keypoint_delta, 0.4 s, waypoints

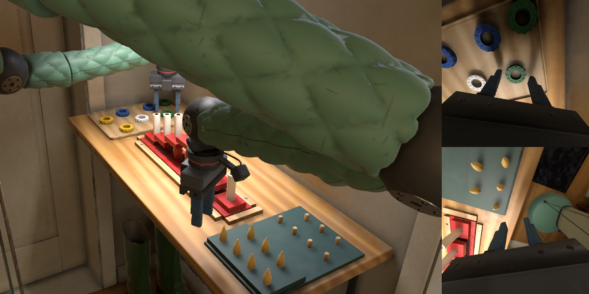R -8 579 803, -1 100 0, -43 -1 -90, 35. L -145 649 1496, 0 100 0, 100 0 7, 56. Base. Camera 684, 2 47 88, 100 -5 0

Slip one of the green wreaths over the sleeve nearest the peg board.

R500500500 L500516501500499500500499500
